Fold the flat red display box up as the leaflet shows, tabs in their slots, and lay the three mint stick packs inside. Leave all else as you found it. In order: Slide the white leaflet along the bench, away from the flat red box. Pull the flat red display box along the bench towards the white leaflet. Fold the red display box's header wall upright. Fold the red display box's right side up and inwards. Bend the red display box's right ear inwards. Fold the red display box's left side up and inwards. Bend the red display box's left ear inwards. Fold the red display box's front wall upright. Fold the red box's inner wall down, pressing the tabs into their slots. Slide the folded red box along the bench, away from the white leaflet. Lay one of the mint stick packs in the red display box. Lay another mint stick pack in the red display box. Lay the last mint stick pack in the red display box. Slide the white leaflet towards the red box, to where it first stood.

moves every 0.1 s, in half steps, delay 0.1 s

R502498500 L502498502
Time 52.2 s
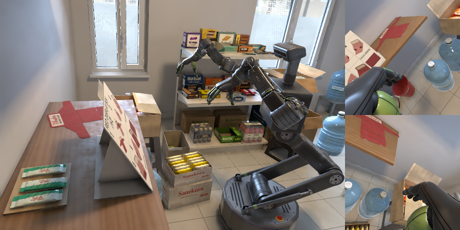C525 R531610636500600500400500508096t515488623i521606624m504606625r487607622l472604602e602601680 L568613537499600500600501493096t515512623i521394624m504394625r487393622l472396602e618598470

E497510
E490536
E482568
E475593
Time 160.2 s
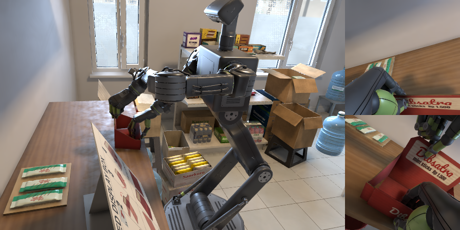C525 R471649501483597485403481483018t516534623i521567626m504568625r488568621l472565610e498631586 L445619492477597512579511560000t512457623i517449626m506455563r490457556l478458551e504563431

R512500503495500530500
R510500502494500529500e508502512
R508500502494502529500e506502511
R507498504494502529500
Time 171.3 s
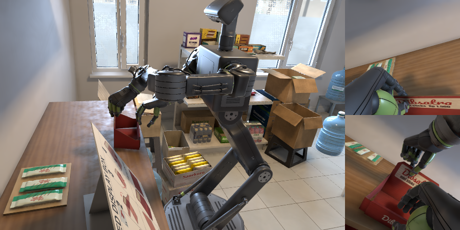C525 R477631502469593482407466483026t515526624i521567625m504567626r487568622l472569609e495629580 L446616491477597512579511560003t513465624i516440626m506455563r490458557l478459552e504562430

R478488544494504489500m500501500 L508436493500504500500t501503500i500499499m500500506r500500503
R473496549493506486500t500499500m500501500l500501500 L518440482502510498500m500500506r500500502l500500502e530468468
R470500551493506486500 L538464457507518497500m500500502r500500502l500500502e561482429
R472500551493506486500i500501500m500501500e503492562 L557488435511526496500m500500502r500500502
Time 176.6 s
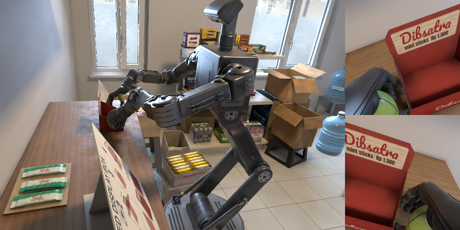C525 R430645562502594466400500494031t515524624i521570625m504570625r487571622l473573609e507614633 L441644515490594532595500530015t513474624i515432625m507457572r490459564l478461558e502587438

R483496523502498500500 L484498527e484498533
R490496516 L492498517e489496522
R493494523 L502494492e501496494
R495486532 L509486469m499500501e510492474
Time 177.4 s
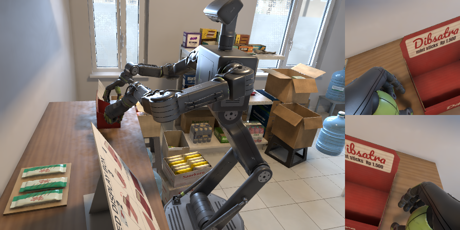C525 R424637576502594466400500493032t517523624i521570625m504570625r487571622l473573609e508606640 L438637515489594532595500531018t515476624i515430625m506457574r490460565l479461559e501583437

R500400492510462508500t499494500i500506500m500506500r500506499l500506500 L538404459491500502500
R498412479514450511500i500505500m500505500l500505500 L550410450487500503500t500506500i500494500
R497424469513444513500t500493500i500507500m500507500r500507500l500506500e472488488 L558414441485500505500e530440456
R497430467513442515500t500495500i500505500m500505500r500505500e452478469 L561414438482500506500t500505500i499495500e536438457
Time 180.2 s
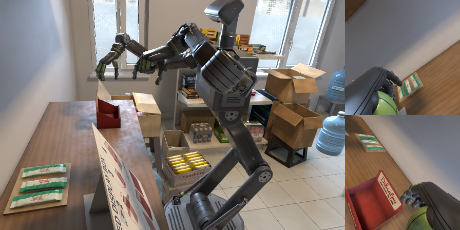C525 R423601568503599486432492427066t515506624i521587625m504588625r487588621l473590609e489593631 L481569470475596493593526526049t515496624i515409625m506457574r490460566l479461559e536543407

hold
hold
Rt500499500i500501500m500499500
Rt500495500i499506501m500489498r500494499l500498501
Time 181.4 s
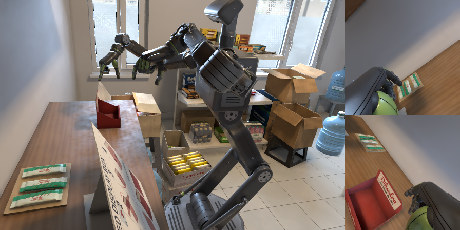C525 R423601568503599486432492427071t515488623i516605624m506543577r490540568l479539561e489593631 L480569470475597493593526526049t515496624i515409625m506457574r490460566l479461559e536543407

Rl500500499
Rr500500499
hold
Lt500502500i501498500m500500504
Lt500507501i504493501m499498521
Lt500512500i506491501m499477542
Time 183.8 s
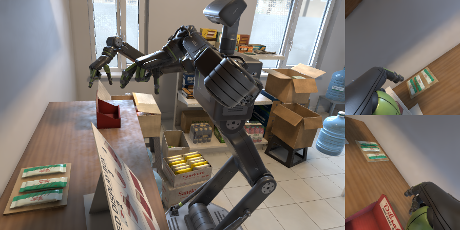C525 R418602538504599486434492425071t515488623i516605624m507544575r490540566l478539560e483593606 L478570442475597492592526529096t516512623i523399626m506394626r490460566l479461559e536544383

B523562509
B524564509
B524564510
B523562510
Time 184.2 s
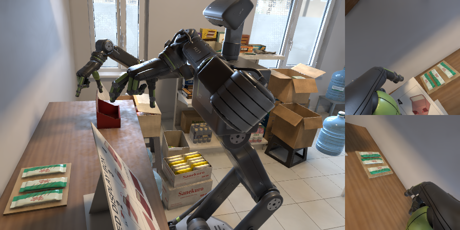C525 R414601505504599486436492424071t515488623i516605624m507544575r490540566l478539560e478593576 L477569411476597491591526531096t516512623i523399626m506394626r490460566l479461559e536543355

B522558509
B520553508
B518547507
B515540506
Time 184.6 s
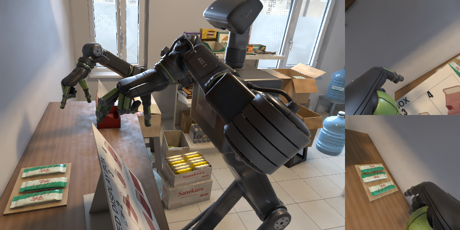C525 R411601474504599487438492422071t515488623i516605624m507544575r490540566l478539560e473593546 L477570382476597491590526534096t516512623i523399626m506394626r490460566l479461559e537543327

B512532505
B509524504
B505514502
hold
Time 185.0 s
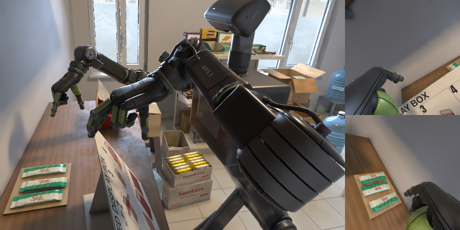C525 R410601458505599487439492421071t515488623i516605624m507544575r490540566l478539560e471593529 L477570367476597491590526535096t516512623i523399626m506394626r490460566l479461559e538543311

hold
hold
hold
hold
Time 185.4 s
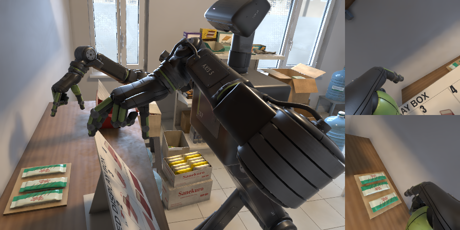C525 R410601460505599486439492421071t515488623i516605624m507544575r490540566l478539560e471593528 L477569368476597490590526535096t516512623i523399626m506394626r490460566l479461559e538543310

hold
hold
hold
hold
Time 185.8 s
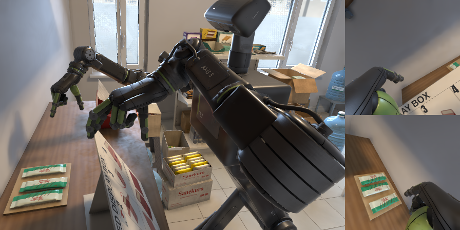C525 R410601459505599487439492421071t515488623i516605624m507544575r490540566l478539560e470593528 L477570367476597490590526535096t516512623i523399626m506394626r490460566l479461559e538543310

hold
hold
hold
hold
R494518481501482503500t500502501i499498501
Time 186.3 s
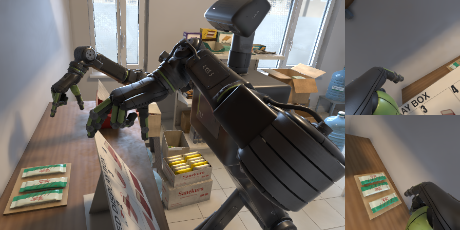C525 R410601459505599487439492421071t515488623i516605624m507544575r490540566l478539560e470593528 L477569367476597490590526535096t516512623i523399626m506394626r490460566l479461559e538543310

R486536466503464503500t500505502i499495502
R482544458504458506500
R480544458504458506500t500507501i500496501
R482544458504456506500t500505501i500497501
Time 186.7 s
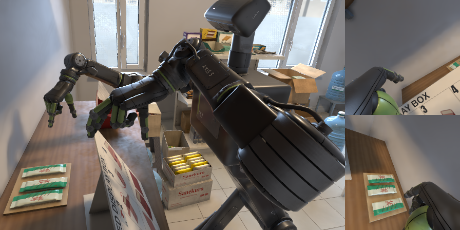C525 R407609452505599490460493408064t515492624i515600625m507544575r490540566l478539560e467595521 L477569367476597490590526535096t516512623i523399626m506394626r490460566l479461559e538543310

R483542461504456506500t500513502i500488502m500500497r500501498l501500498
R483544461504458506500t500503500i500496500m499500500r500501500l501500500
R483544461504458506500t500500499i500498499r500500501
R483544461504458506500t500497498m500500501l500500501
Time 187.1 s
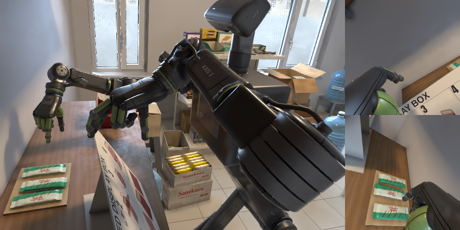C525 R402620444504600495492496400051t515501626i515592627m506543574r490541565l479539559e461595508 L477569367476597490590526535096t516512623i523399626m506394626r490460566l479461559e538543310

R481542462504458508500t500505499i500499499
R481542462504458508500t500504500i500497500
R484540465504462506500t500505500i500496500
R490524478503476503500t500503500
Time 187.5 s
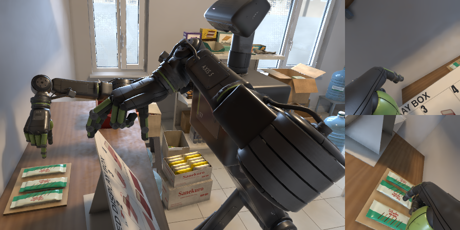C525 R398630435501600499523499403049t515504624i515591626m506544574r490540566l479539560e456591490 L477569367476597490590526535096t516512623i523399626m506394626r490460566l479461559e538543310

R498506493501490503500t500512500i501488500m500500498r500500498l500500498
Rt500504500i500497500m499500500r500500499l501500500
Rt500498500i500501500m500500501
Rr500500501l500500501 L501498503
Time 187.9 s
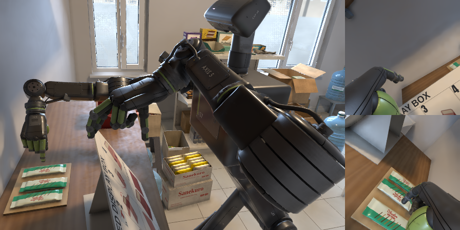C525 R397632433500600500531500405038t515511625i515584626m506544573r490540565l479539559e455587482 L477569367476597490590526535096t516512623i523399626m506394626r490460566l479461559e538543310

hold
hold
R502500501
hold
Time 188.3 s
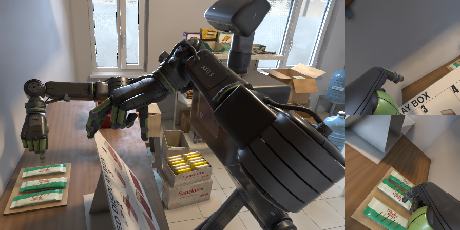C525 R396632433500600500530500405044t515506625i515587626m506544574r490540566l478539560e455587482 L477570367476597490590526535096t516512623i523399626m506394626r490460566l479461559e538543310

hold
hold
R499524496t500502500i500499500
R494550492499502502500t500507500i500494500m500500498r500500498l501500498
R497556491499502504500t500502500i500499500m500500499r500501500l501500500
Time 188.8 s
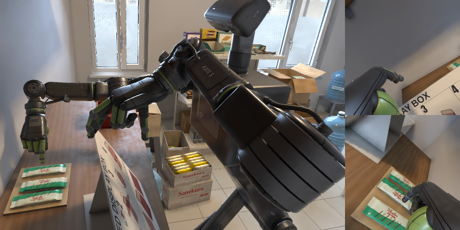C525 R396634433500600500530500405044t515506625i515587626m506544574r490540566l478539560e455587480 L477569367476597490590526535096t516512623i523399626m506394626r490460566l479461559e538543310

R498546493498502506500t500506500i500495500m500500499r500500499l500500499
R501538498500502506500t500499500i500501500m500500501r500500501l500500501
R504530501
R505516504499502502500
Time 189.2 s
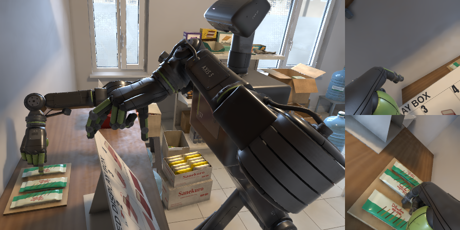C525 R394645431497600500529501404036t515512625i515583626m506544573r490540565l479539559e456590477 L477570367476597490590526535096t516512623i523399626m506394626r490460566l479461559e538543310

hold
hold
Rt500504500i500496500
hold
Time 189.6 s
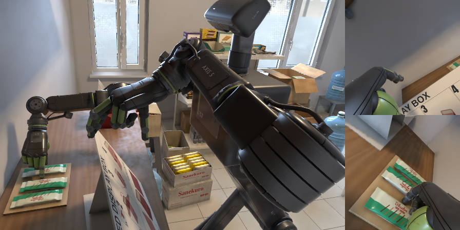C525 R395647432496600499528501404039t515509625i515584626m506544574r490540566l479539560e456591477 L477569367476597490590526535096t516512623i523399626m506394626r490460566l479461559e538543310

Rt500504500
Rt500503500i500496500
Rt500503500i500496500
Rt500503500i500496500
Rt500504500i500495500
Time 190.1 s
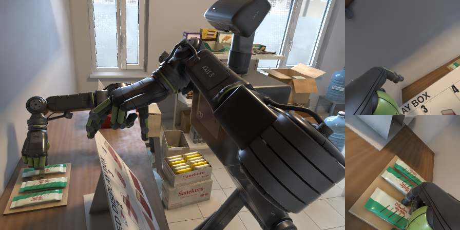C525 R395647431496600499528501404032t515515625i515581626m506544574r490540566l479539560e456591477 L477570367476597490590526535096t516512623i523399626m506394626r490460566l479461559e538543310

Rt500504500i500495500
Rt500504500i500495500
Rt500504500i501494500
Rt500501500i501497500
Rt500505499i501492499m500500499r500500499l500500499
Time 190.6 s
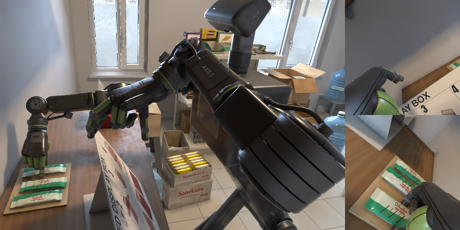C525 R395647431496600499528500404026t515519625i515578626m506544574r490540566l479539560e456591477 L477570367476597490590526535096t516512623i523399626m506394626r490460566l479461559e538543310

Rt500510498i501488498m500500497r500500497l501500497
Rt501511498i501488498
Rt501512498i501487498m500500497r500500497l501501497
Rm500500497r500500497l501500497
